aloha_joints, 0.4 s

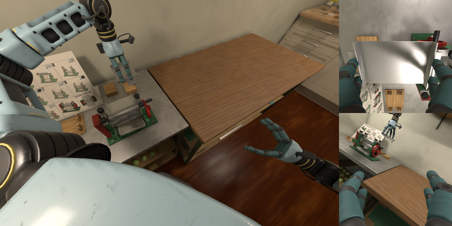R joints 80 80 -120 98 -164 -62 -73, 420 -228 135, 26 97 -1, 86 -23 45, 112, tips 18 -65 131, 19 65 131, -19 65 131, -19 -65 131. L joints 112 75 -99 97 -83 102 -105, 450 405 239, 0 0 -100, -61 -79 0, 112, tips 19 70 127, 19 -72 127, -19 -72 127, -19 71 128. Torso joints 714. Base. Head 23 56. Camera 119 28 561, 51 22 -83, 39 -92 0
[1.959, 1.308, -1.725, 1.697, -1.443, 1.774, -1.832, 1.00, 0.019, 0.070, 0.127, 0.019, -0.072, 0.127, -0.019, -0.072, 0.127, -0.019, 0.071, 0.128, 1.390, 1.400, -2.100, 1.716, -2.864, -1.088, -1.268, 1.00, 0.018, -0.065, 0.131, 0.019, 0.065, 0.131, -0.019, 0.065, 0.131, -0.019, -0.065, 0.131, 0.714, 0.000, 0.000, 0.000, 0.398, 0.979]

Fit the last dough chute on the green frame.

[1.968, 1.330, -1.720, 1.722, -1.441, 1.782, -1.826, 1.00, 0.019, 0.035, 0.133, 0.019, -0.012, 0.130, -0.019, -0.015, 0.131, -0.019, 0.013, 0.131, 1.394, 1.422, -2.101, 1.741, -2.874, -1.082, -1.271, 1.00, 0.018, -0.065, 0.131, 0.019, 0.065, 0.131, -0.019, 0.065, 0.131, -0.019, -0.065, 0.131, 0.714, -0.017, 0.000, 0.021, 0.398, 0.979]
